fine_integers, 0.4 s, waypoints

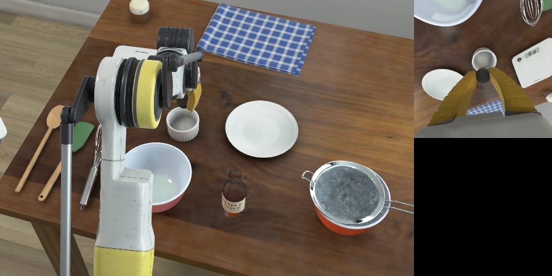R 555 -374 895, 17 -13 -98, 85 52 8, 28. Camera -349 39 2026, 54 -29 -79, -48 -88 -1
55500,-37353,89506,14362,25531,-383,2802

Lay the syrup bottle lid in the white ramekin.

57194,-37286,84631,18042,25318,19,1830
